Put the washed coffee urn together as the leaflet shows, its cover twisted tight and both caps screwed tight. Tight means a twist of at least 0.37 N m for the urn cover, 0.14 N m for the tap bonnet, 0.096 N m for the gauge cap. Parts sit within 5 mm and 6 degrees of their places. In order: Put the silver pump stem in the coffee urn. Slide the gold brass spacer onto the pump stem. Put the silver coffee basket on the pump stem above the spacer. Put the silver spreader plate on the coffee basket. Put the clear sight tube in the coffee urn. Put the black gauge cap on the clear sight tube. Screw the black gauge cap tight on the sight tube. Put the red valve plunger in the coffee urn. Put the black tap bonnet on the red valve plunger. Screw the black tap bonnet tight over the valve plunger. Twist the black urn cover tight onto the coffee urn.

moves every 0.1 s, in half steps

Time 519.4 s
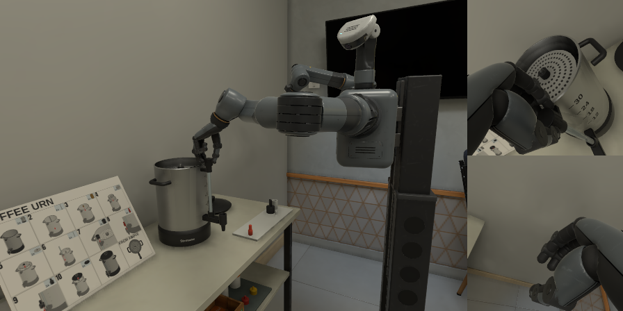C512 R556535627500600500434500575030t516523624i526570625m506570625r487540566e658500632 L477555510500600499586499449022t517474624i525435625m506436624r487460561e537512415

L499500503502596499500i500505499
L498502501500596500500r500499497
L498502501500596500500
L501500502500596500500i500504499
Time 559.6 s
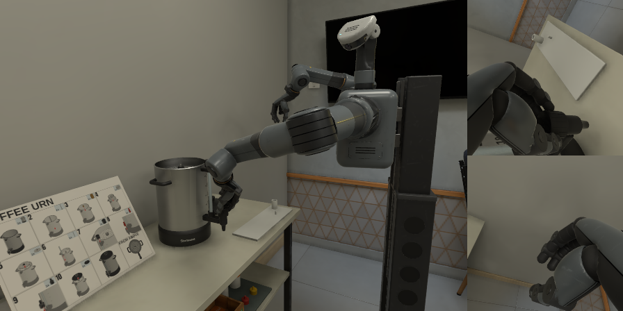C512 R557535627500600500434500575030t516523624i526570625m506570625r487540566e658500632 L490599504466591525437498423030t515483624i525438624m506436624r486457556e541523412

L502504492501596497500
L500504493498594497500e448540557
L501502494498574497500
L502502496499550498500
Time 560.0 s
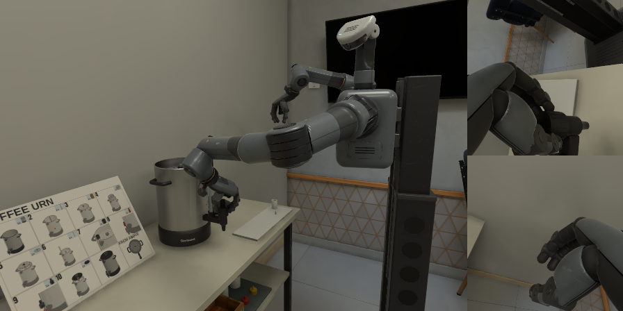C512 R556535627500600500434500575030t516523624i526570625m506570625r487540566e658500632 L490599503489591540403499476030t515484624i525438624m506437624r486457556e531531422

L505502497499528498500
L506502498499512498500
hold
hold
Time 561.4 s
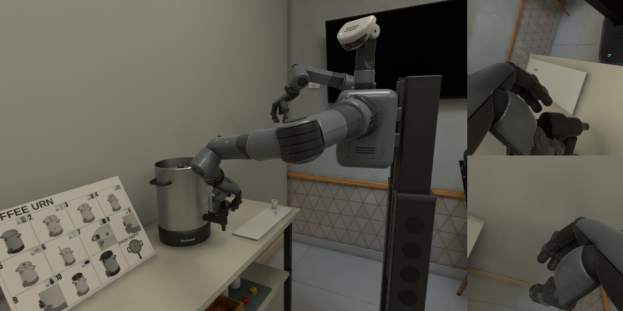C512 R556535627500600500434500575030t516523624i526570625m506570625r487540566e658500632 L491598503474591533420499440050t516491623i526425624m506424624r487459561e538526414

L500500504504422502500t501495500i500497500r500500505
L500500504502434503500t500494500i500499500
L500500504501440502500r500500502
L499498506501446502500
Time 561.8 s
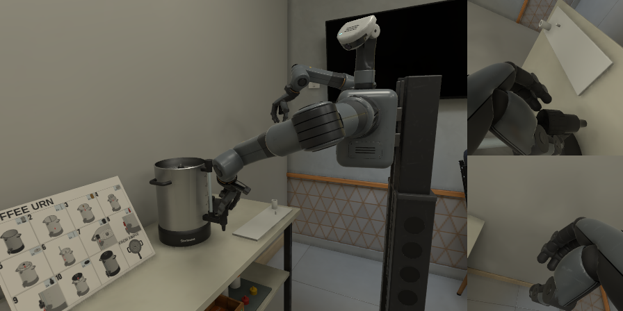C512 R556535627500600500434500575030t516523624i526570625m506570625r487540566e658500632 L490598503460590515461499408047t517485623i526422625m506423624r487460566e545518409

L500496507502454503500
L502498506502456503500
Re500502500 L502500506501456502500e523554488
L499500506501446502500e527584490
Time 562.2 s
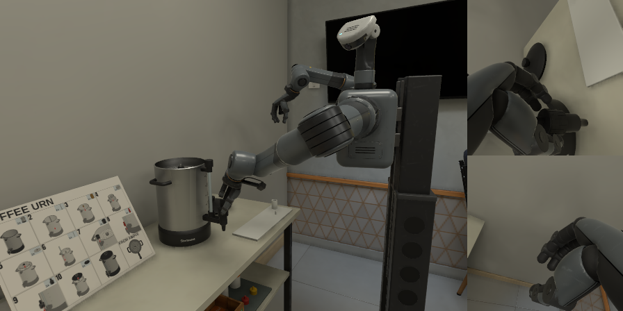C512 R556535627500600500434500575030t516523624i526570625m506570625r487540566e658500632 L490598504456590501495499400046t517485623i526422625m506423624r487460566e549524406

L494500506499430503500
L492496505500434504500
L493496504500452504500
L497498502499474503500
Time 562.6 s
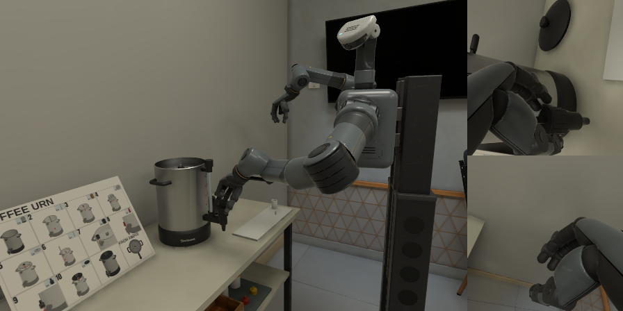C512 R556535627500600500434500575030t516523624i526570625m506570625r487540566e658500632 L489598504459589482539500408046t517485623i526422625m506423624r487460566e552542408

hold
hold
hold
L500504500500500500500t500495500i500505500m500504500
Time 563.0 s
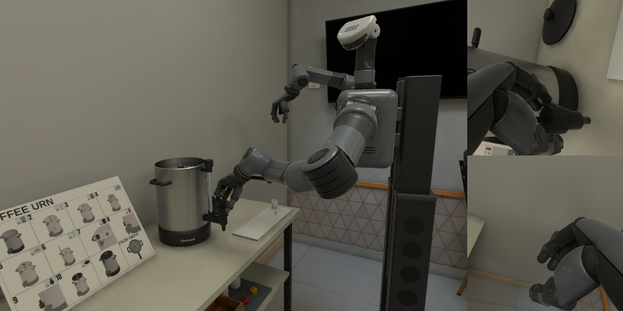C512 R556535627500600500434500575030t516523624i526570625m506570625r487540566e658500632 L489598504459589481542500409046t517484623i526423625m506423624r487460566e552544409

L500508500
L500508500i500505500m500504500
L500504500500498500500t500496500i500505500m500504500
Li500505500m500504500
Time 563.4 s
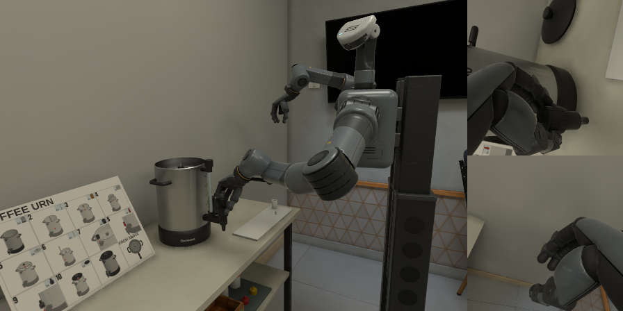C512 R556535627500600500434500575030t516523624i526570625m506570625r487540566e658500632 L489599504459589480543500410034t517479623i526429625m506428624r487460566e552545409

Lt500496500i500505500m500504500
Lt500501500i500501500m500504500
Lt501498500i500501500m500501500
L502500499500512500500t501494499i500503499m500501499r500500498
L502502496500530500500t501490498i500504499m500502499r500500497
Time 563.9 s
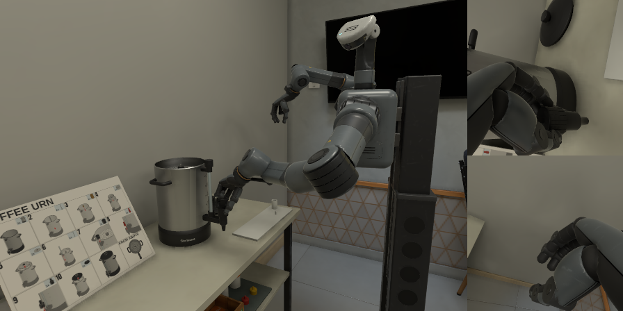C512 R556535627500600500434500575030t516523624i526570625m506570625r487540566e658500632 L489599504458589483537500407032t517479624i526431625m506430624r487460565e552544409

L504502495500554500500
L506502494501572497500i500505499m500504499r500500497
L504502495501566497500t501492499r500500497
L500500496502552499500
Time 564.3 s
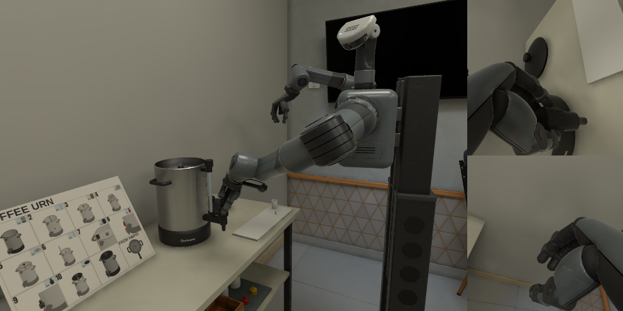C512 R556535627500600500434500575030t516523624i526570625m506570625r487540566e658500632 L489599504455589504491499400031t516478623i525432624m506430624r487460562e549526406

L500500496500544500500r500500497
L498502494500542500500
Re500500500 L498502494499546498500e483494511
L498502494499556498500r500499498e486528509
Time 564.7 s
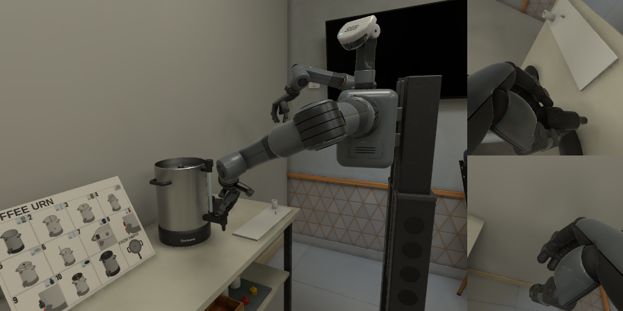C512 R557535627500600500434500575030t516523624i526570625m506570625r487540566e658500632 L489599503458589518458499409030t517477623i526431625m506430624r487460559e545518408

L500502496499564498500e484552512
L500502496501570497500
L498502494501582497500r500499499
L497502495499594498500
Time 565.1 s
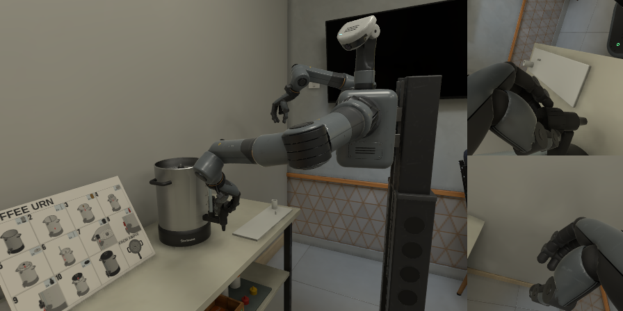C512 R556535627500600500434500575030t516523624i526570625m506570625r487540566e658500632 L489599503475589538415500447031t516478623i525432625m506430624r487458557e540529413

L495502496499594498500
L497500495499584498500
L499500498499562498500
L502500499497538499500
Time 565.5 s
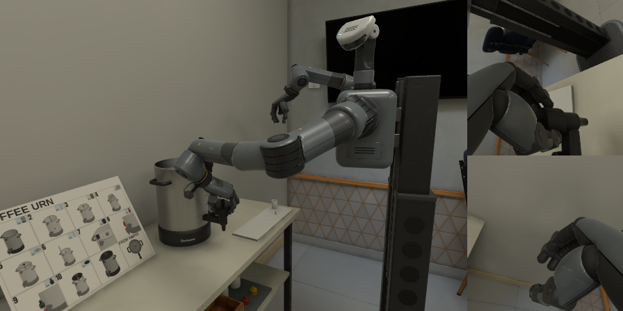C512 R556535627500600500434500575030t516523624i526570625m506570625r487540566e658500632 L489599503500589546400500498031t516479624i525432624m506431624r487458557e529538427

L503500498498516501500
L504502500498504501500
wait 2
Lt501493499i500501500m500501500
Lt500498500m500501500
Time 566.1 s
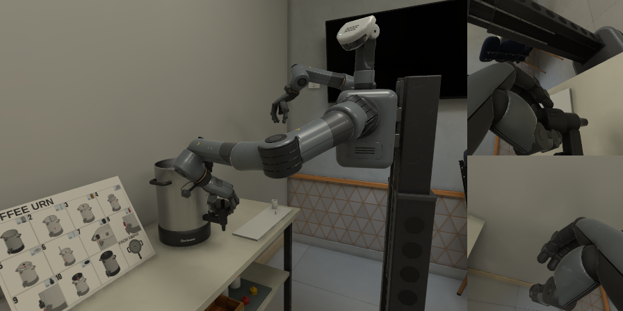C512 R556535627500600500434500575030t516523624i526570625m506570625r487540566e658500632 L489599503501589546400500503031t517479624i525433624m506432624r487458557e528538429

L503502498500502500500t500501500i500499500m500499500
L503500498500500500500t500501500i500498500m500498500
L503496501498486501500t500501500i500497500m500497500
L503494501498470501500t500502500i500497500m500497500e514486474
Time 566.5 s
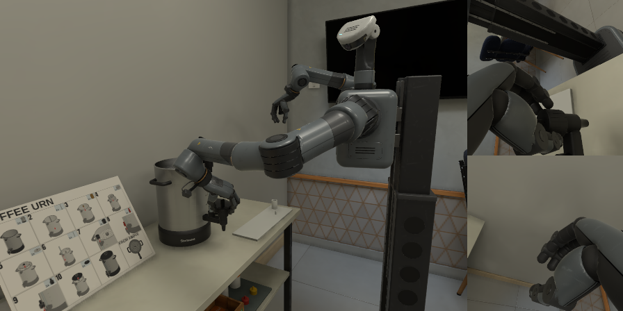C512 R556535627500600500434500575030t516523624i526570625m506570625r487540566e658500632 L489599503500589545400500499036t516482624i526431624m506430624r487458557e529538428

L506494501500444500500t500505500i501492500m500493500r500501502
L508498502500420500500r500501505
L509500504500408500500t500501499r500502506e557460433
L506498506501406502500t500499500i500497500m500498500r500501506e555448441
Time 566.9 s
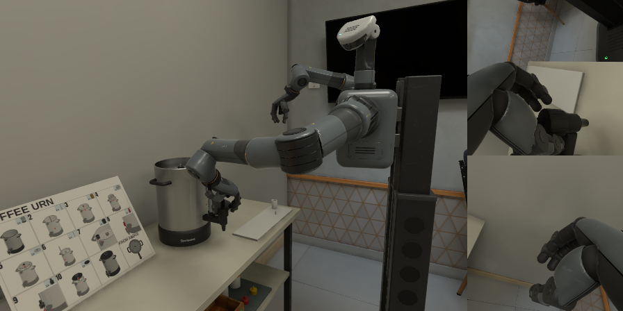C512 R556535627500600500434500575030t516523624i526570625m506570625r487540566e658500632 L489598503476590538415499448047t516486624i526424624m506423624r487459562e538531415

L504498507501414502500r500500505e546448457
L504500507501422502500r500500503e536452470
L502500506503430501500e528460477
L502498506503442501500
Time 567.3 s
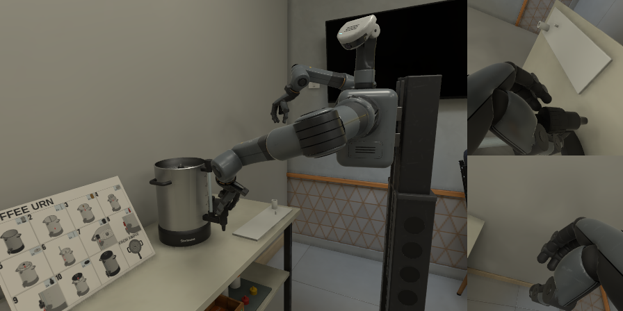C512 R556535627500600500434500575030t516523624i526570625m506570625r487540566e658500632 L489599503459589517459499409046t516485624i526422624m506422624r487460566e546521408

L502498506503450501500
Re500500500 L503498508501452502500e521534489
L504500510501450502500e530576488
L501500509501436502500e535614499
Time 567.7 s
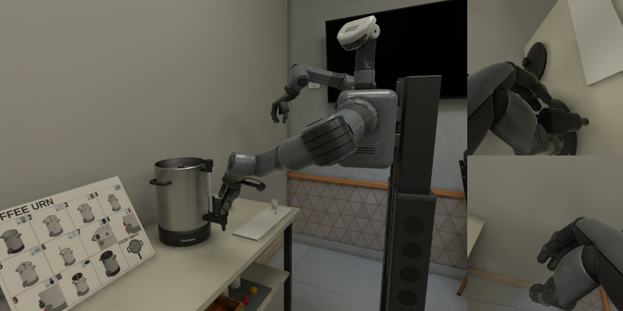C512 R556535627500600500434500575030t516523624i526570625m506570625r487540566e658500632 L489598504455589501496499400046t516485624i526422625m506422624r487460566e550529406

L496498505501424502500
L494496502501436502500
L495496503499458503500
L497500502499480503500
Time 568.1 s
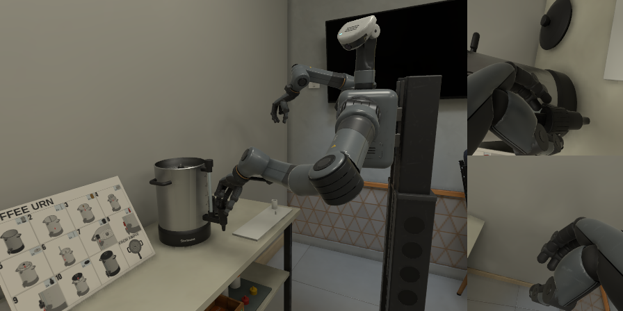C512 R556535627500600500434500575030t516523624i526570625m506570625r487540566e658500632 L489598504459589482540500408046t516485624i526422625m506422624r487460566e555549409

hold
L502500499500498500500
hold
hold
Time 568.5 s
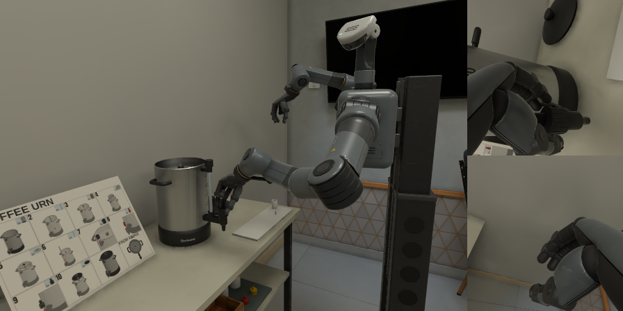C512 R556535627500600500434500575030t516523624i526570625m506570625r487540566e658500632 L489598504459589481543500410046t516485624i526422625m506422624r487460566e555550410

L498504501t500497499i500502500m500502500
L500508500t500494499i500505500m500505500
L500506500t500495500
L500504500t500496500i500505500m500504500
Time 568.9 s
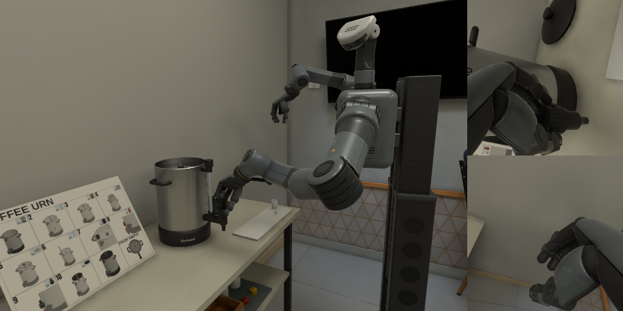C512 R556535627500600500434500575030t516523624i526570625m506570625r487540566e658500632 L489599504459589481543500410038t516480623i526426624m506426624r487460566e555551410

Lt500497500i500504500m500504500
L501500502500498500500t501500500i500504500m500504500
Lt500501500i500504500m500504500
L500500500500502500500i500505500m500499500
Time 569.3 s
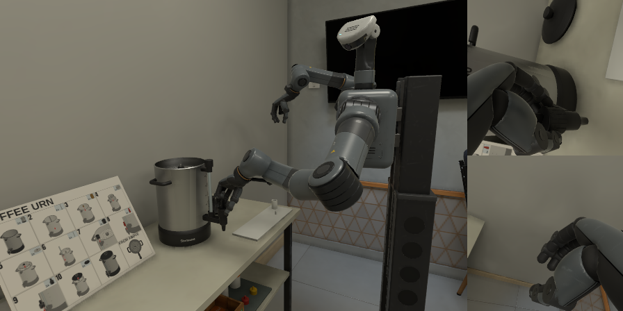C512 R556535627500600500434500575030t516523624i526570625m506570625r487540566e658500632 L489599504459589480544500410034t517480623i526430625m506430624r487460566e555551410

L502500499500512500500i500499500m500500501
L502502496500528500500t501495500i500501500m500502500
L504504495499554498500t501490499i500503499m500504499r500500497
L504502495499574498500m500504498
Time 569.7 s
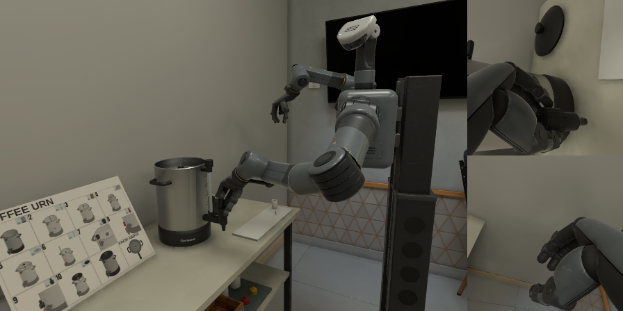C512 R557535627500600500434500575030t516523624i526570625m506570625r487540566e658500632 L489600504456589489522499402032t517479624i526431625m506430625r487460566e554542407

L502500492500570500500t500491498i500505499m500506498r500500497e467382493
L500500493502556499500r500500497
L498500494502548499500r500500497
L498500494500548500500r500500497e480480513
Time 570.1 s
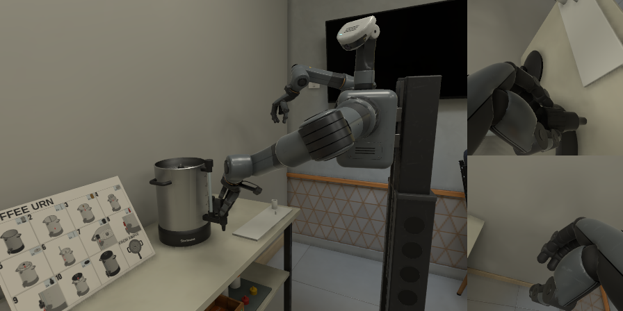C512 R556535627500600500434500575030t516523624i526570625m506570625r487540566e658501632 L489600504456589511476500403030t517478623i525432624m506431625r487460561e548522407

L498502494499554498500e485514510
L498502494499562498500t500492499r500499497e484540512
L498500494499568498500
L497500495499578498500
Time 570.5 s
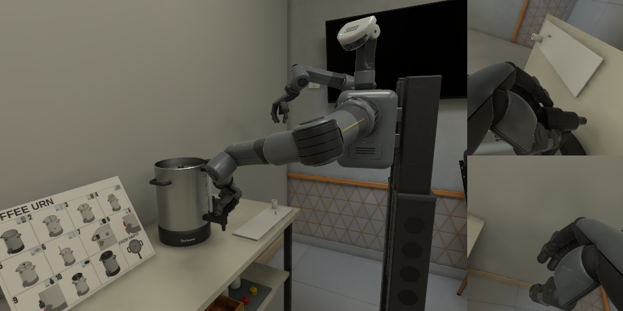C512 R556535627500600500434500575030t516523624i526570625m506570625r487540566e658501632 L489600503464589528437499423030t517478623i525432625m506431625r487459558e544528410

L494500494499592498500r500499499
L494500494499596498500
L494500494499592498500
L496500498499572498500e453520563
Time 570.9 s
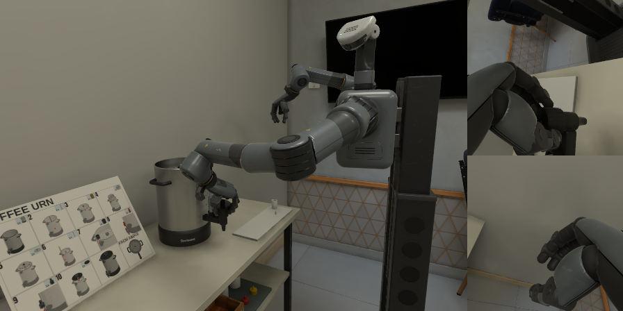C512 R556535627500600500434500575030t516523624i526570625m506570625r487540566e658501632 L489600503490589545402499480030t517478623i525432624m506431625r487458557e533538423

L499500498497548499500e467498542
L501500497497524499500
Lt500492499i500503500m500504499r500499499
hold
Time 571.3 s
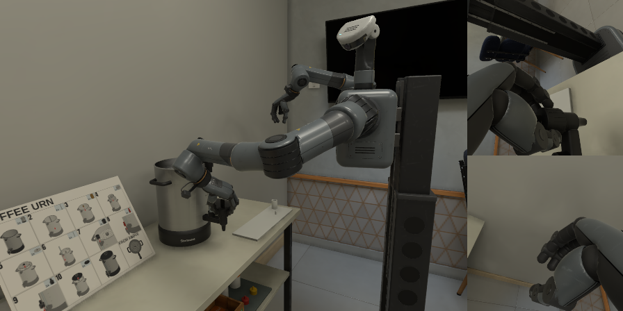C512 R556535627500600500434500575030t516523624i526570625m506570625r487540566e658500632 L488600503501589546400500502031t517479624i525433625m506431625r487458557e528538429

Lt500491498i500503499m500505498
Lt500492498i500502499m500504498
L502500499500502500500t500497500i500501500m500502500
Lt501500500i500499500m500499500
